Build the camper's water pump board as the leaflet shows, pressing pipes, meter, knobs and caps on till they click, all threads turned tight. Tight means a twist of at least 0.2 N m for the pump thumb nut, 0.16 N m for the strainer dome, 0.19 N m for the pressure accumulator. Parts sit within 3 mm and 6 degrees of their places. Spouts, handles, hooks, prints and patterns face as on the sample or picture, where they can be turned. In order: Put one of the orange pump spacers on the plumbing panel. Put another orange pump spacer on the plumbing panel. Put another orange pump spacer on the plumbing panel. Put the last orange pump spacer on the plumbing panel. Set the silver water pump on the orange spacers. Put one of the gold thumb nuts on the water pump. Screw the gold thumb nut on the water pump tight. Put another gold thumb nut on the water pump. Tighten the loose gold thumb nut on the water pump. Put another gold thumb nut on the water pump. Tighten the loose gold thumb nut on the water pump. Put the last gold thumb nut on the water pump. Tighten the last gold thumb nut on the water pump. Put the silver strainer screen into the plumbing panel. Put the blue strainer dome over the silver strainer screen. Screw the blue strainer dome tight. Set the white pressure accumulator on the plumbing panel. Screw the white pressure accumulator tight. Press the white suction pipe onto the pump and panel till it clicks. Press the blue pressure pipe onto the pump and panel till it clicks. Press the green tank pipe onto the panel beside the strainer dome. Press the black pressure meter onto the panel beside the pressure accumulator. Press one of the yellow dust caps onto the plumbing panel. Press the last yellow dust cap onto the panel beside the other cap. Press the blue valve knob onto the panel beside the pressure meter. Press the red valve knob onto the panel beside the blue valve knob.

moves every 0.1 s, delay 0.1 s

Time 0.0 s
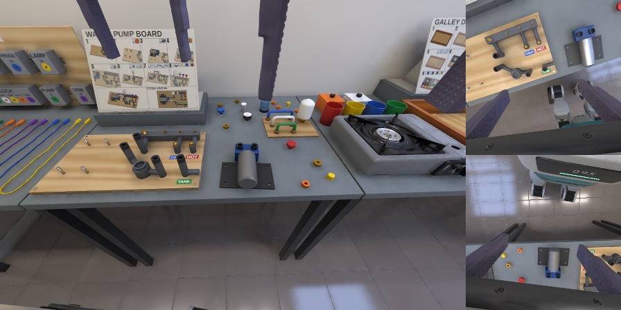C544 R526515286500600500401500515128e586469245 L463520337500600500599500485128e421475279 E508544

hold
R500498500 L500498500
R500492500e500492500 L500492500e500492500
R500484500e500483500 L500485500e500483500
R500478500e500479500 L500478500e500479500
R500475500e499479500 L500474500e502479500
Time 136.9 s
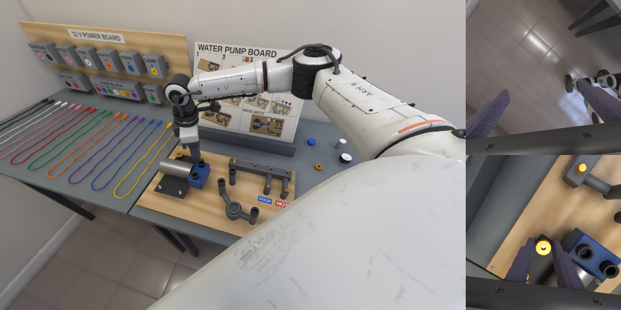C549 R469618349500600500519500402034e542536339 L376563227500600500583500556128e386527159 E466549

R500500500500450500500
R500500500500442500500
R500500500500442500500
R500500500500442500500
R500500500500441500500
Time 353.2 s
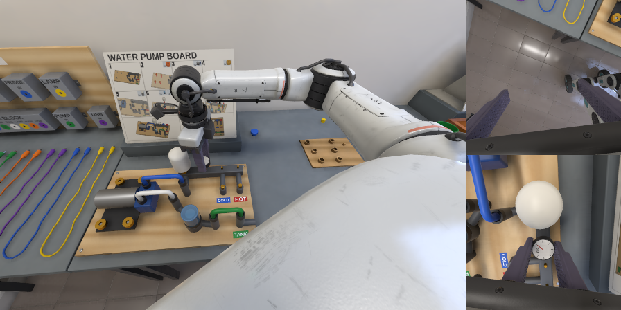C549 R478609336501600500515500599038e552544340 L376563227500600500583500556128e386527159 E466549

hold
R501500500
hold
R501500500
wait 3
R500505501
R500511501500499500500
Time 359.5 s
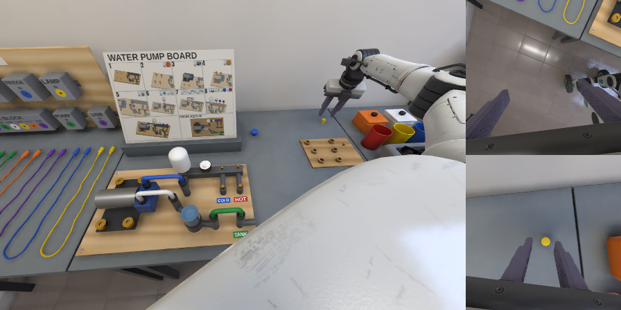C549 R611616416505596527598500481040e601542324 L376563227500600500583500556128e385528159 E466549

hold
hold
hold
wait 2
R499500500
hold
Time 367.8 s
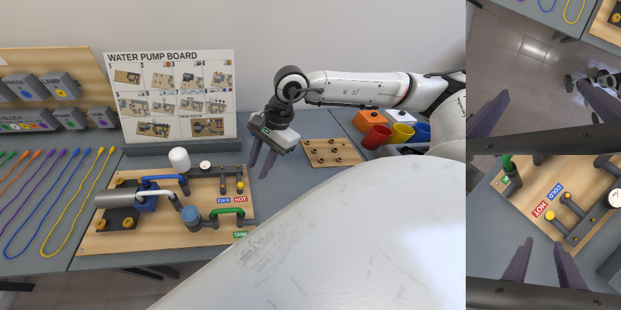C549 R523606329485598490444500583040e604540322 L376563227500600500583500556128e386528159 E466549

R564501522504530488500
R565502516503530487500
R565502509503531487500
R564503501501532487500e518493473
R563504494499532487500
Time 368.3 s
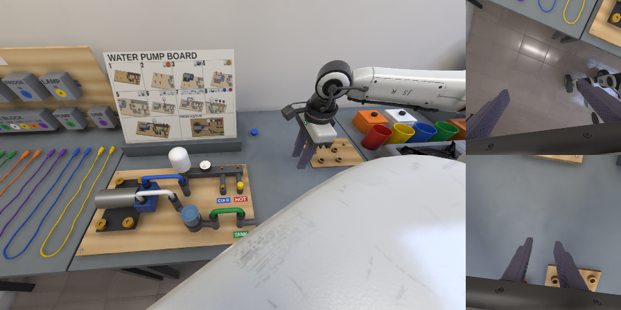C549 R559607338505600500500500600040e620533304 L376563227500600500583500556128e386528159 E466549

R561504487497531487500
R560505479496531487500
R557506471494531487500
R555506464493531488500e509490472
R551507459492530490500e508488470
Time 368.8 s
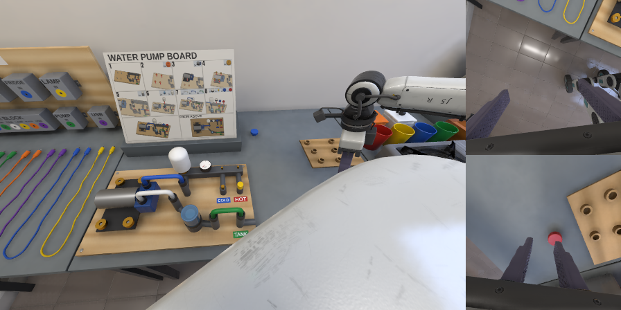C549 R592610327524595482558501582040e627528289 L376563227500600500583500556128e386527159 E466549

R547508455491529492500e506487471
R543509451491528493500e504486471
R538509451491525494500e503488472
R529507460493519496500
R519505472495513497500
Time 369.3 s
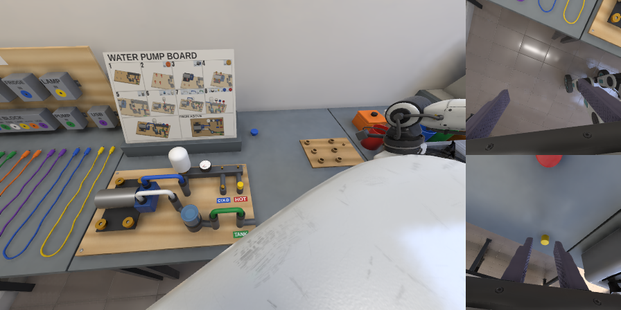C549 R616614301520587455591501541040e630521272 L376563227500600500583500556128e385528159 E466549

R509503486497507498500
hold
R500500500
hold
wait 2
R500509501
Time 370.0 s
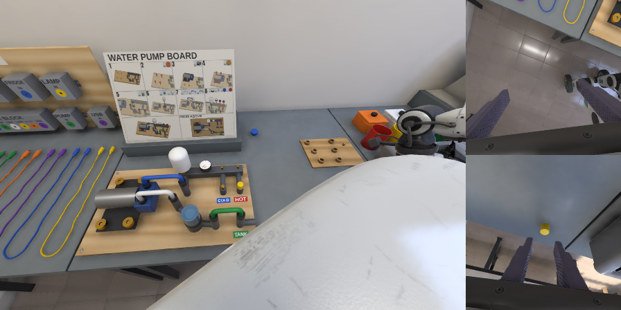C549 R619615295517585450595500533040e630519269 L376563227500600500583500556128e386528159 E466549

R500518500
R500522500
R500520500e500508510
R500511500e500506505
R500503501e500501501
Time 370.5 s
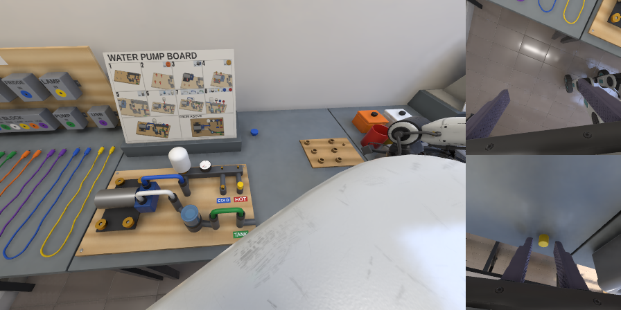C549 R619624295517585450595500533040e629521274 L376563227500600500583500556128e386528159 E466549

R500500500e500501500
R500500500500500500460
hold
hold
hold
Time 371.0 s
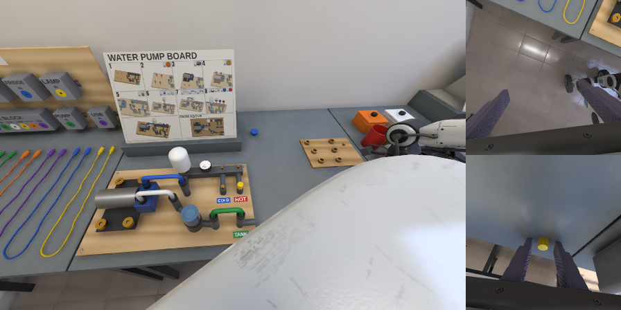C549 R620625296517585450595500533038e630522274 L376563227500600500583500556128e385528159 E466549

hold
hold
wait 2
R495489502500502500500
R487479504500505500500
R469478509500512500500
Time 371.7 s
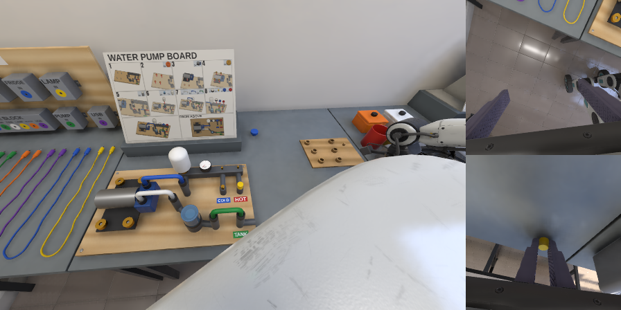C549 R619623296517585450595500532018e629522273 L376563227500600500583500556128e385528159 E466549

R452481515500519500500
R441484519499523500500e499514520
R436485521499524501500
R434486521500525501500
R433487520500525501500
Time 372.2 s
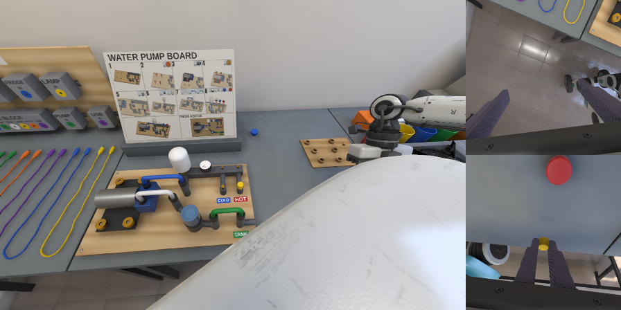C549 R592612304499585447600500497018e629526281 L376563227500600500583500556128e385528159 E466549

R432488519500525501500
R432489518500524500500
R432491517500523500500
R432492516500523501500
R432493515501522501500
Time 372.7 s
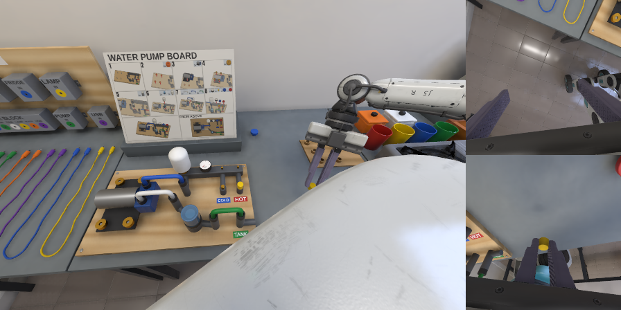C549 R555606315476585453589499454018e624531296 L376563227500600500583500556128e385527159 E466549

R431494513501521501500
R431496511501519501500
R431499507500517501500
R431503502500514501500e467512537
R435507498501511501500
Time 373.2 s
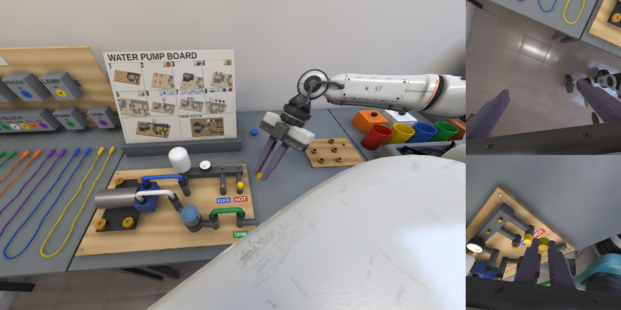C549 R517603321460585465566499424018e612538314 L376563227500600500583500556128e385527159 E466549

R449510495501507501500
R466512494501504501500
R483508497
R495503499
R500501500500500500500
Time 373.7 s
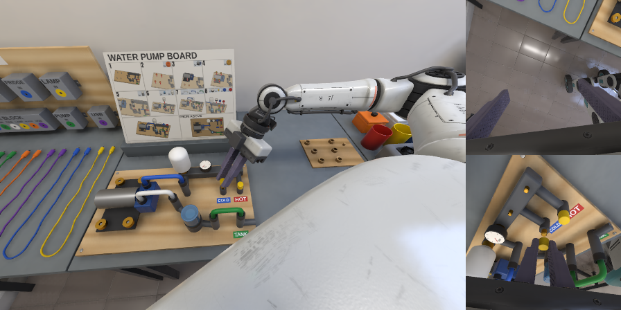C549 R493607318456585470556500417018e596543327 L376563227500600500583500556128e386527159 E466549

hold
R501501500
R501507500
R500513501
R500515501
R500514500
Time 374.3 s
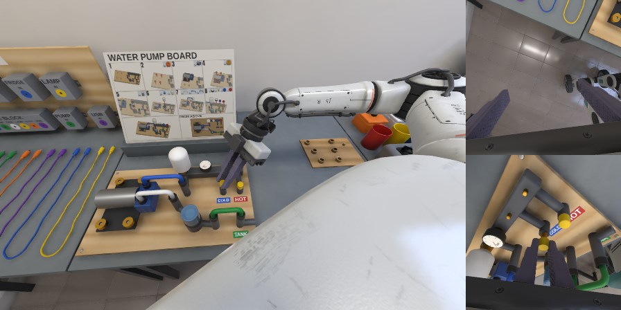C549 R493610319456585470556500417018e596544327 L376563227500600500583500556128e385527159 E466549

R499512499
R498510499
R498515498
R498518498
R497518498
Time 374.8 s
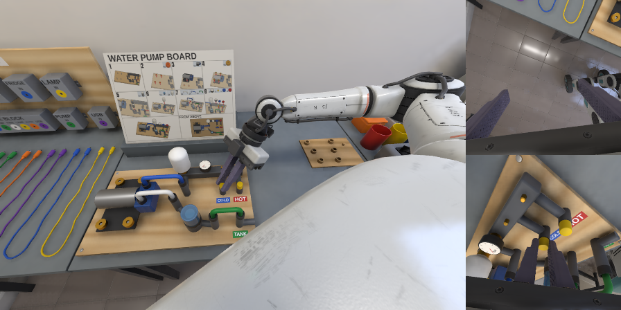C549 R492614319455584470556501417018e595545328 L376563227500600500583500556128e385528160 E466549

hold
hold
R498516498
R498515498
R500508499
R501501500
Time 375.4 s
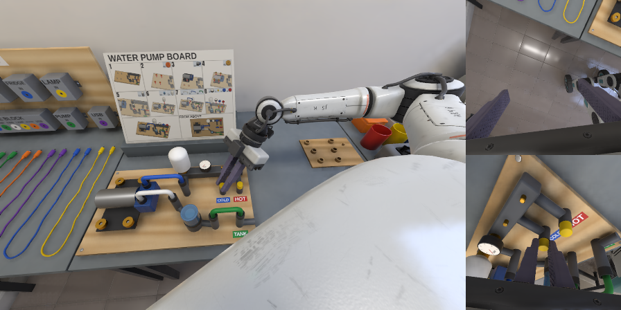C549 R492614319455584470556501417018e595545328 L376563227500600500583500556128e385528160 E466549

R501499501
hold
hold
hold
R501499501500500499510
hold
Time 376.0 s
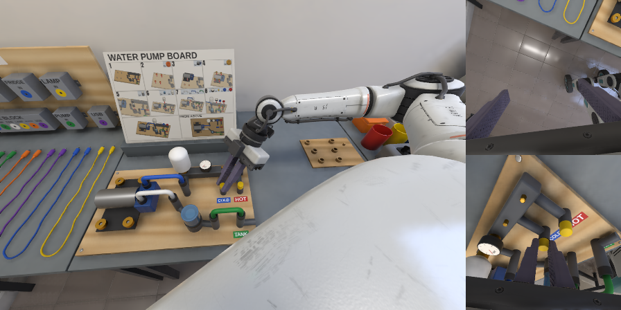C549 R492614318456584470556500417018e596545327 L376563227500600500583500556128e386527159 E466549

hold
hold
hold
hold
R500498500
R503488503501502499500
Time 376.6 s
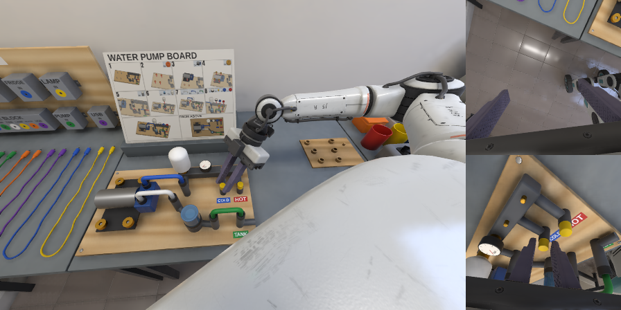C549 R493614319456585470556500417028e596545327 L376563227500600500583500556128e385527159 E466549

R509478509502504496528
R521480523505509491500
R532486538508514486500
R538492549508517483500
R541498557507518482500e498490502
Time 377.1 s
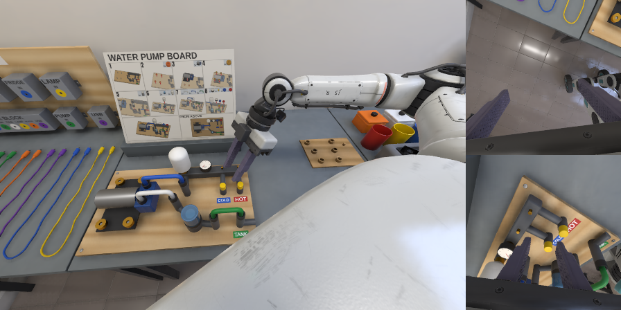C549 R501605329464592482544500410056e599540326 L376563227500600500583500556128e386527159 E466549

R538502562505517482500
R533504564504515484500
R526509564503512487500
R521514565503509489500
R515519565502507491500
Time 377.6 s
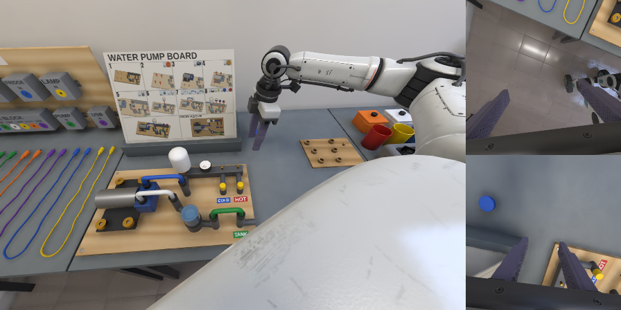C549 R521606362490600498516499401056e594538329 L376563227500600500583500556128e386528159 E466549

R508521562501505494500
R504519551
R501514536502501499500
R500508519502500499500
hold
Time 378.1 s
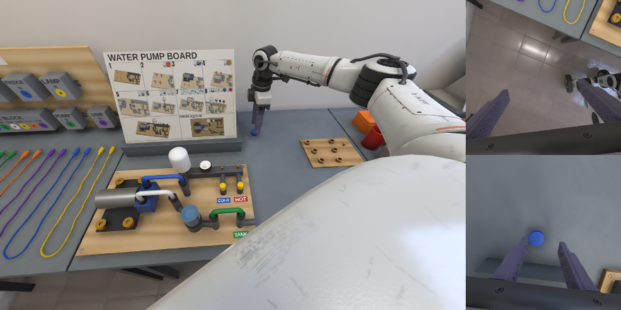C549 R525615392499600499507499400056e576541337 L376563227500600500583500556128e386528159 E466549

hold
hold
R500510501
R500519501
R500522501
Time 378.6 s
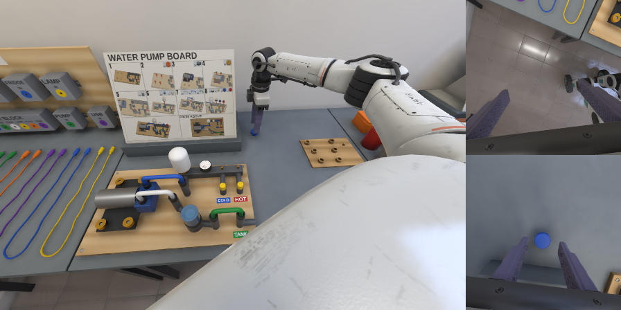C549 R525617393500600500507500400056e575542337 L376563227500600500583500556128e385528159 E466549

R500520502
R499512501
R499504500
hold
R501500500500500500460
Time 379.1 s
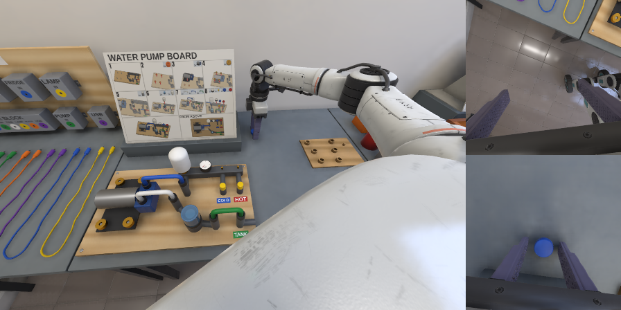C549 R525626394500600500508500400056e573546337 L376563227500600500583500556128e386528159 E466549

R500500500500500500460
R500500500500500500460
hold
R500500500500500500460
R500500500500500500467
hold
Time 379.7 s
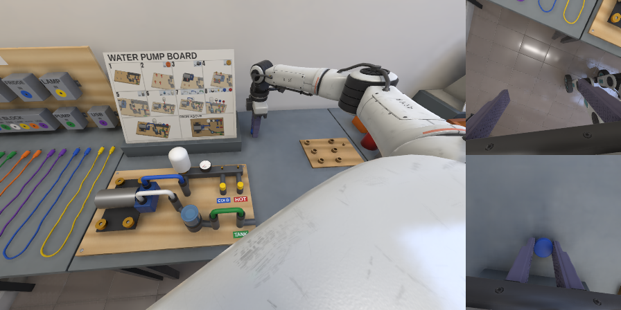C549 R525626394500600500508500400032e573546337 L376563227500600500583500556128e386528159 E466549

hold
R501489495
R503479488500498500500e514487498
R505477473500495500500
R507480457499492500500
R505482446499490500500
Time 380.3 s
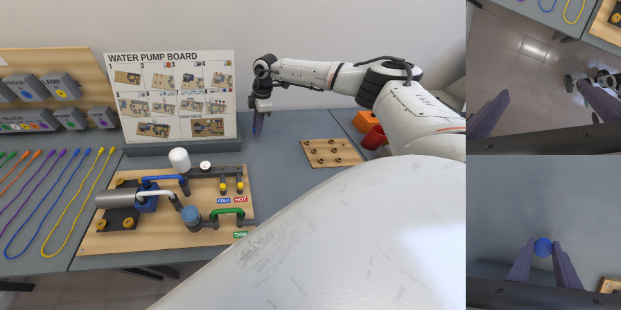C549 R527618385500600501513501401032e580542335 L376563227500600500583500556128e386528159 E466549

R498483441499488500500
R487485440499487500500
R477487442498486500500
R466488449498486500500
R455490457499486500500e469497516
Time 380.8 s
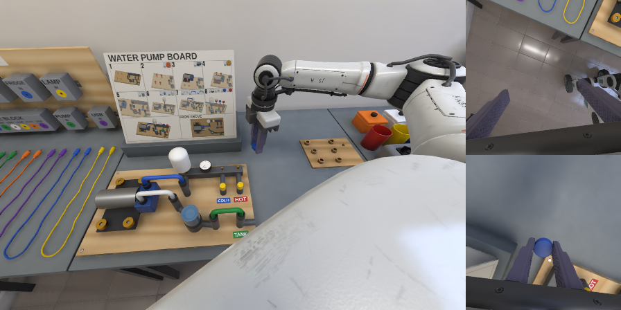C549 R520609354500600501536501407032e593539330 L376563227500600500583500556128e385528159 E466549

R447496465499487500500
R445500473499488500500
R454504482499491500500
R468506489500494501500
R484505495
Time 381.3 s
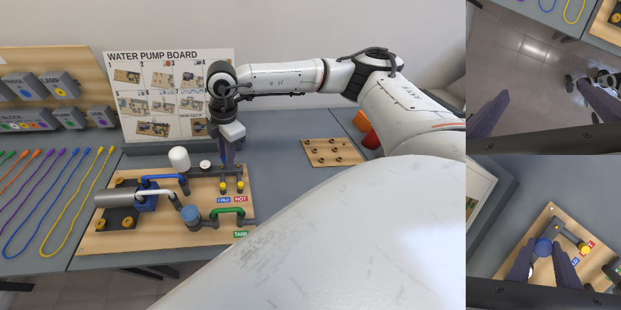C549 R494608338501600500555499417032e571538339 L376562227500600500583500556128e386527160 E466549

hold
hold
hold
R500505501
R501511501
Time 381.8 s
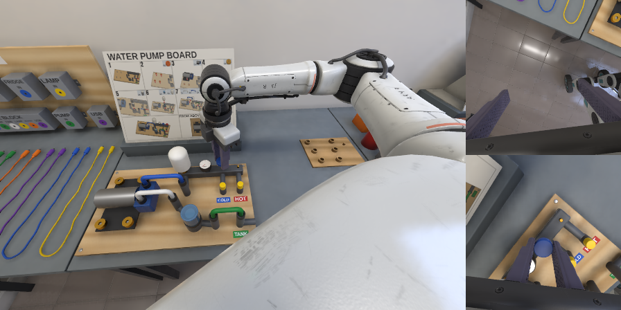C549 R492609337500600500556500417032e567539339 L376562227500600500583500556128e385527160 E466549

R501512501
R501511501
R500510500
R500509500
R500512500
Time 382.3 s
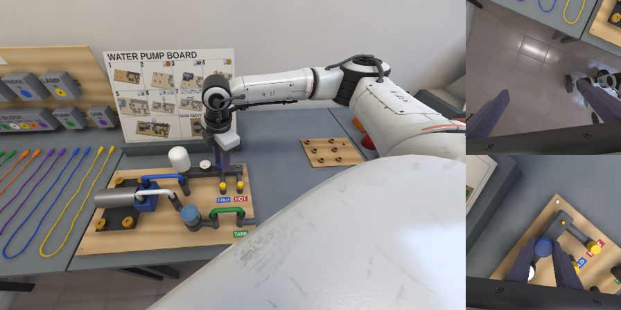C549 R492614338500600500556500417032e567541339 L376562227500600500583500556128e385527160 E466549

R500516500
R500519501
R501522501
hold
hold
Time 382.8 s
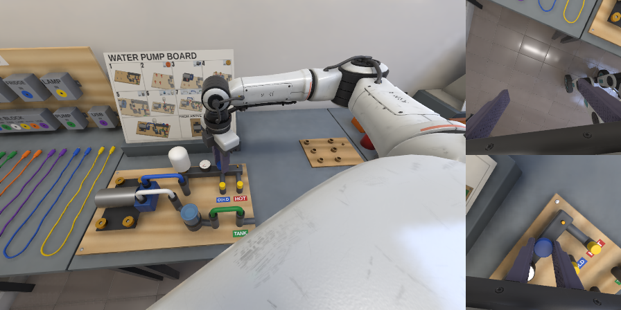C549 R492614339500600500556501417032e566542340 L376562227500600501583500556128e385528161 E466549

R501517501
R501511501
R500504501
R500499501
R500498501
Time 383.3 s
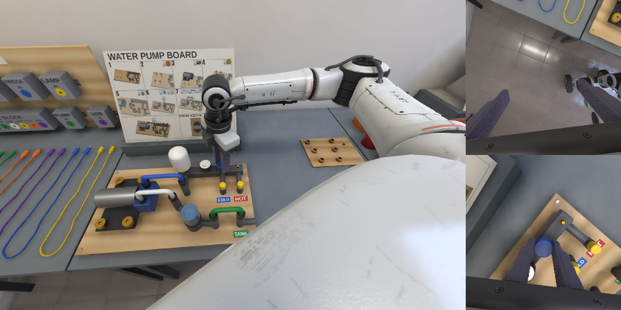C549 R492614338500600500556500417032e567542339 L376562227500600500583500556128e385527160 E466549

hold
hold
hold
R500498501500500500510
R500498501500500500509
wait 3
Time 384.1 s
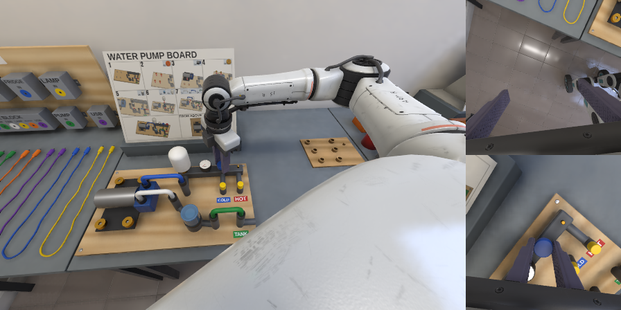C549 R492614338500600500556500417036e567542339 L376562227500600500583500556128e385527159 E466549

hold
R501498500
R502488501
R506478503500500500515
R520480508
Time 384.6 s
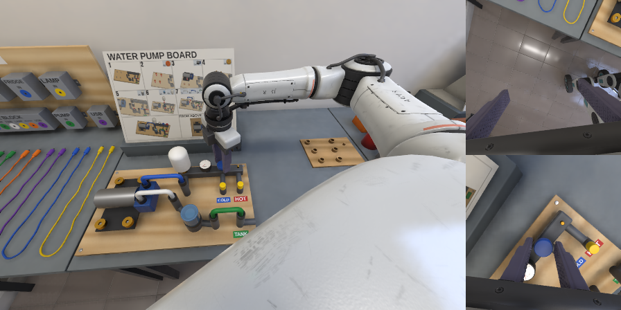C549 R492611338500600500556500417041e568541339 L376562227500600500583500556128e385527159 E466549

R535487512e532491492
R551493514e546493485
R562498511e556495477
R566501506
R567503502
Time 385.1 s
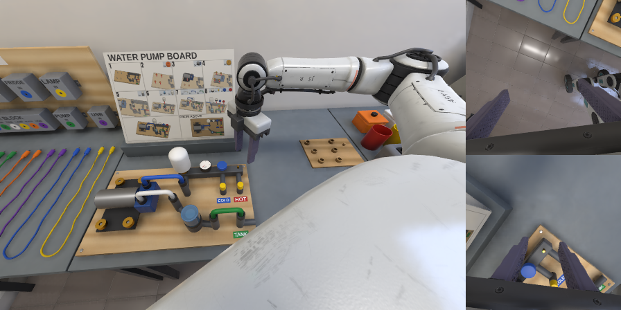C549 R515605344500600500556500417056e589537332 L376563227500600500583500556128e386528159 E466549

R567504498
R566505494
R566507492
R566508490
R566509488e531495443
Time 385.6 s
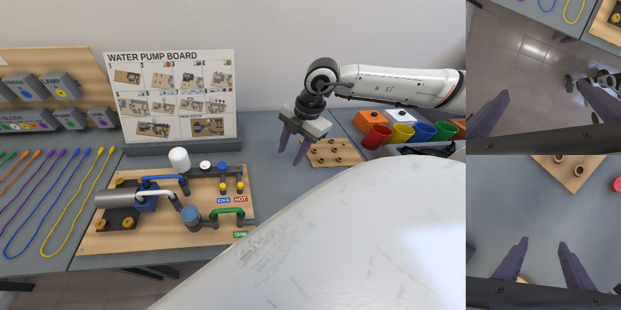C549 R552607342499600500556501417056e618535306 L376563227500600500583500556128e385528159 E466549

R565511487
R564513486
R562513485
R549510488e506496462
R534508491500500499500e503500475
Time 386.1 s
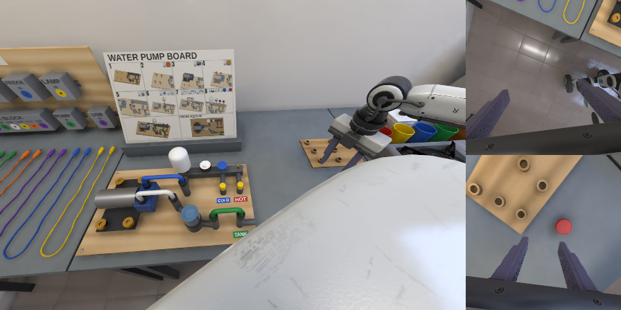C549 R587614335499600500556501417056e630531275 L376563227500600500583500556128e385528159 E466549

R517504496
R505501499
hold
hold
R499509500
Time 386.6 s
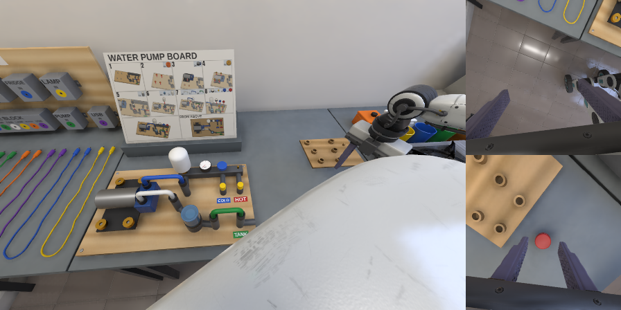C549 R597616332500600500556500417056e631531268 L376563227500600500583500556128e386528159 E466549

R499519500
R499522500
R500520500
R500512500
hold
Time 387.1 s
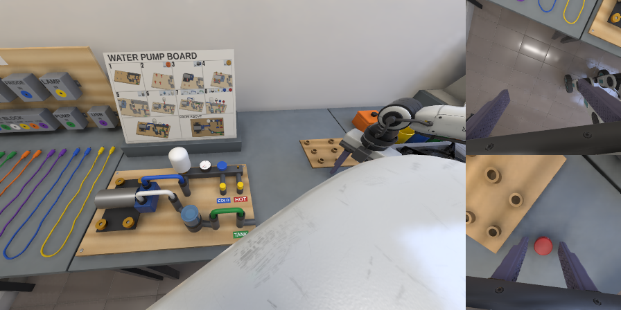C549 R596625332500600500556500417056e631531271 L376563227500600500583500556128e386528159 E466549

hold
R500499500500500500460
R500500500500500500460
R500500500500500500460
hold
R500500500500500500460
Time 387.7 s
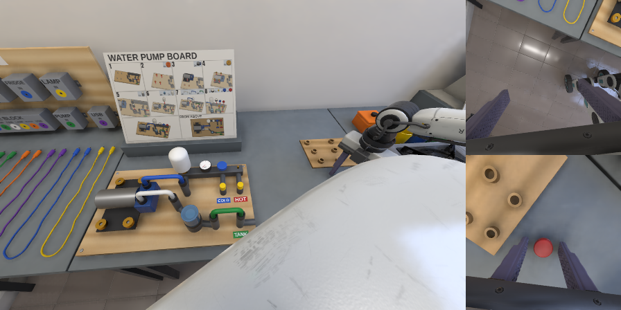C549 R596626332500600500556500417052e631531271 L376563227500600500583500556128e386528159 E466549

R500500500500500500467
hold
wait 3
R495489501
R488479504e500504501
R472479508
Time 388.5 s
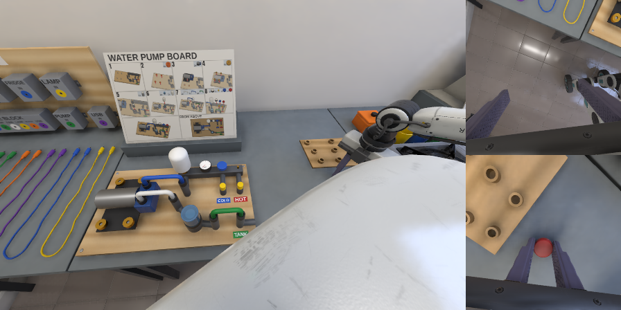C549 R595624333500600500556500417032e631531271 L376563227500600500583500556128e385528159 E466549

R456482514
R445485516
R440486516
R438487515
R437489514
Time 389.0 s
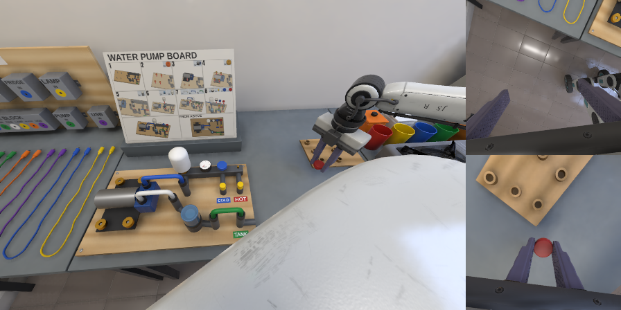C549 R571613340501600500556500417032e626533291 L376563227500600500583500556128e385527159 E466549

R436491511
R435492508
R435493504
R435495500e452501543
R436497494e450498537
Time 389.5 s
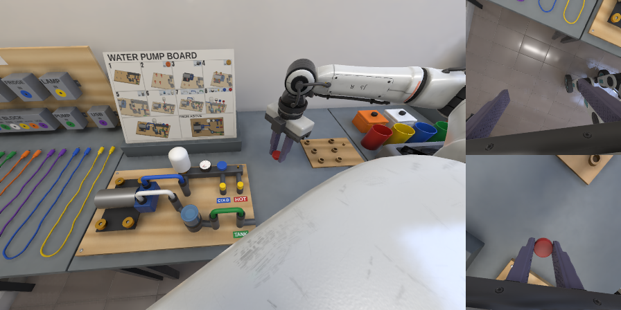C549 R535608345501600500556499417032e606537320 L376563227500600500583500556128e385527159 E466549

R439498489
R453502486
R468505487
R484504492
hold
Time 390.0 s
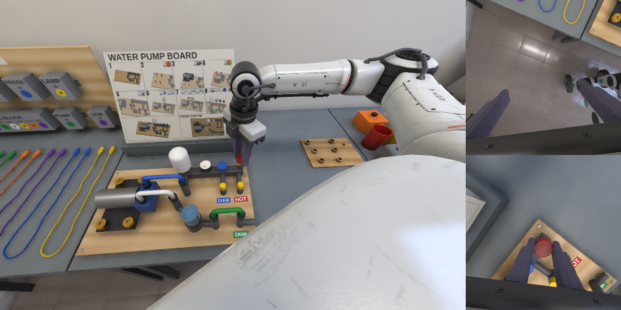C549 R507608339501600500556500417032e581538335 L376563227500600500583500556128e386527159 E466549

hold
hold
hold
hold
R501500500
hold
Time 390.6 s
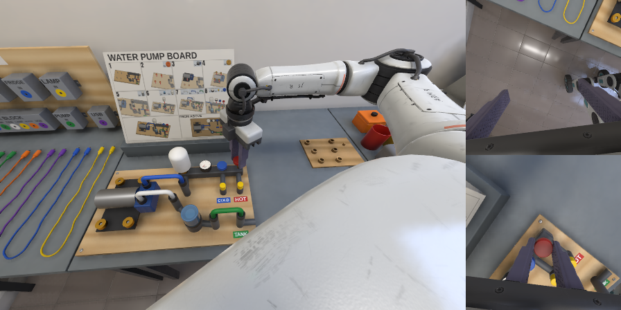C549 R506609339500600500556500417032e581538336 L376563227500600500583500556128e386527159 E466549

hold
hold
R500506500
R500511500
R500513499
R500511500
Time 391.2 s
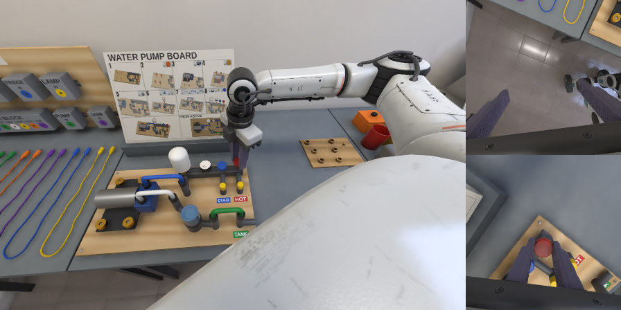C549 R506611339500600500556500417032e581539336 L376563227500600500583500556128e386527159 E466549

R500510500
R500509500
R500513500
R500517500
R501521500
